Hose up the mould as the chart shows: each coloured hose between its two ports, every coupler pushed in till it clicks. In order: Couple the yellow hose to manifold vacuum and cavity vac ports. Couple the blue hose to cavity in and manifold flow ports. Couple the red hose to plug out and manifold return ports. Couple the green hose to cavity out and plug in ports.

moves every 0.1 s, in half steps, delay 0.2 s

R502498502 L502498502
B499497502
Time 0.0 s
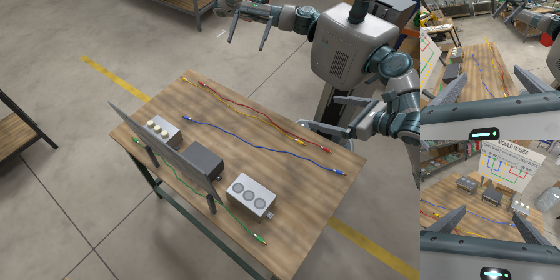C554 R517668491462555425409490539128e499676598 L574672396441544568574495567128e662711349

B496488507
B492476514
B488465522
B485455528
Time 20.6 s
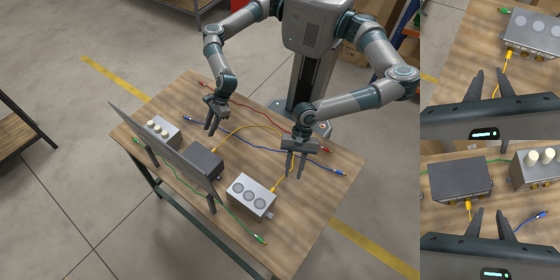C554 R468738437459590482459500591034e483678534 L559738372492590458401499515034e646668421

R470492562500538500500 L570490528500450498500e512484503
R470492564500538500500 L570490530500450498500e510494501
R470492564500538500500 L570492530500450498500e510494501
R470492564500538500500 L568492530500450498500e510496501
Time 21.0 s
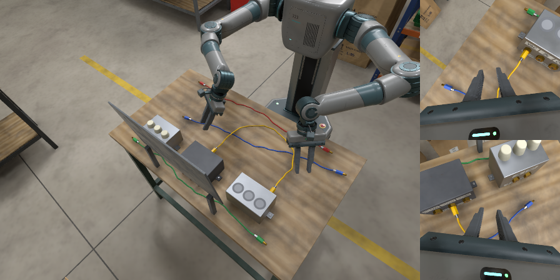C554 R463737445457590490477500597034e480677538 L568737376503590457400499492034e650665421

R470494564502538500500 L568494530500450498500
R472494564502538500500 L568494532500450498500
R474494565502538500500 L568494534500450498500
R474496565500538502500 L568494534500448498500
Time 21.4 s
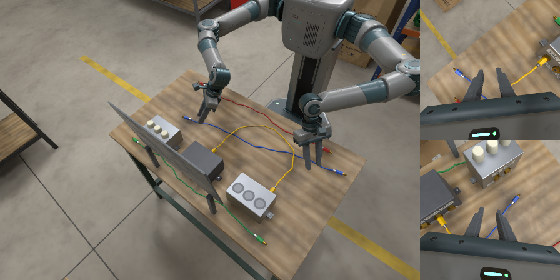C554 R459736455456590499497500600034e478677541 L579736380515590460406500465034e653664421

R474496567500538502500 L568496534500450498500
R474500567500538502500 L568498534498450498500
R474500565502538500500 L568500534500450498500
R474504563502538500500e491494515 L568502534500450498500
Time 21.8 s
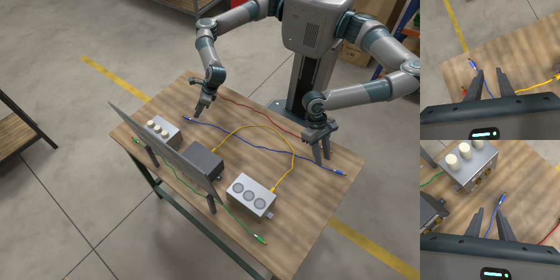C554 R454736466456589509520500598034e475677545 L591736386527590466422500438034e657664421

R474508561502538500500e493486514 L566506530500450500500
R477512555500534500500 L558510528500456500500
R479514547500528500500 L551514523500462500500
R484518535500520500500 L539516516500472498500
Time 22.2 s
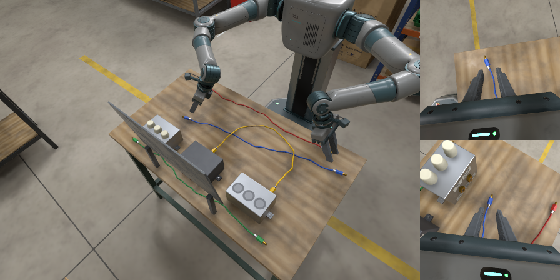C554 R450737474458589517538500593034e473675548 L600736390534590473438500421034e662666421

R484518527500512500500 L530518508500482498500
R489514517 L518514505
hold
R500502506
